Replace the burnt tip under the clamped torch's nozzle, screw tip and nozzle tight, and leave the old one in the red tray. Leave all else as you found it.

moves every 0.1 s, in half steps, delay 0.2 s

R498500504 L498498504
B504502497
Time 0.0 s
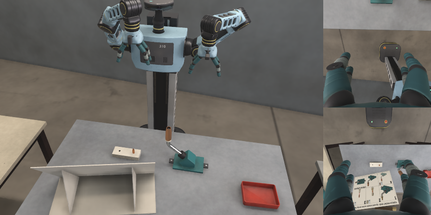C539 R471634502500600500598500483112t519434631i519566631m481566631r481434631e438615561 L552653510500600500402500517112t519566631i519434631m481434631r481566631e598614569

B514505488
L499500498 B527510476
B539515466
B546518460
B549518458
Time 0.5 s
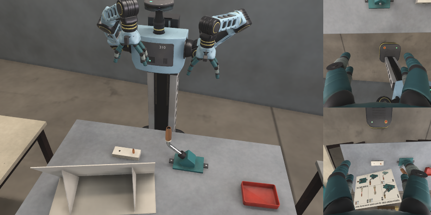C539 R467633498500600500598500478112t519434631i519566631m481566631r481434631e437615557 L548652502500600500402500522112t519566631i519434631m481434631r481566631e597614560

B547517459
B540514465
B529510475
B515506487
hold
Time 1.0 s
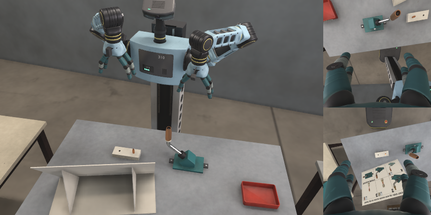C539 R455634476500600501594500465112t519434631i519566631m481566631r481434631e433615543 L536654470500600501406500535112t519566631i519434631m481434631r481566631e592614523

hold
hold
hold
hold
hold
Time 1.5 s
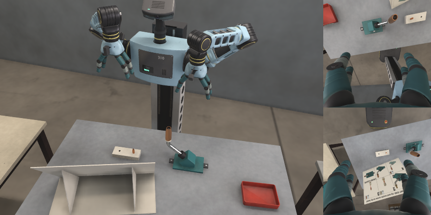C539 R454633477500600500593500464112t519434631i519566631m481566631r481434631e432615540 L535653469500600500407500536112t519566631i519434631m481434631r481566631e591614517

hold
hold
R487498519 L504498502500540500500t500492500i500508500m500508500r500492500
R470500531 L509500496500580500500t500488500i500512500m500512500r500488500
R449500548 L512500489500612500500t500488500i500512500m500512500r500488500
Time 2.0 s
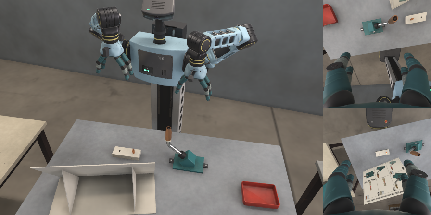C539 R454634476500600500593500464112t519434631i519566631m481566631r481434631e432615540 L534653468500600500407500537112t519566631i519434631m481434631r481566631e591614517

R434500566e416478564 L512500489500620500500t500489500i500511500m500511500r500489500
R423498581e413478578 L508498487500622500500t500489500i500511500m500511500r500489500
R419498586e418486582 L505498487500622500500t500489500i500511500m500511500r500489500
R421498585e422496577 L504498485500622500500t500489500i500511500m500511500r500489500
R423500579e431504568 L501500484500616500500t500489500i500511500m500511500r500489500
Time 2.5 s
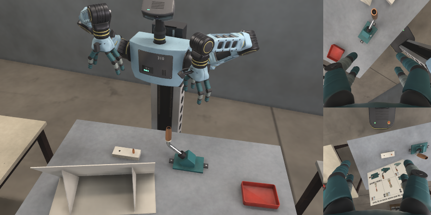C539 R442634487500600499593500464112t519434631i519566631m481566631r481434631e417611551 L537653465500600500463500593080t519547631i519451631m481451631r481549631e594619512

R437500564 L499500488500582500500t500489500i500511500m500511500r500489500
R453500548 L499500496500544500500t500495500i500511500m500511500r500489500
R474498528 Lt500495500i500505500m500505500r500495500
Li500505500m500505500r500495500
R496498505 Lt500490498i500513497m500513497r500487497
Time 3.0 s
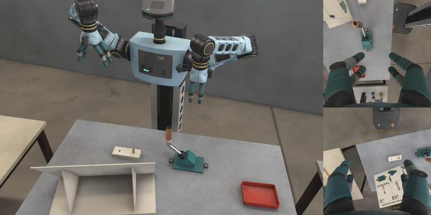C539 R428634501500600499593500464112t519434631i519566631m481566631r481434631e403612565 L537653463500600501525499597051t519533631i519466632m481466632r481534632e593622508

Lt500498499i500502499m500502499r500498499
hold
Lt500503501i500496501m500496501r500504501
Lt500502501
R499498506 L499498506
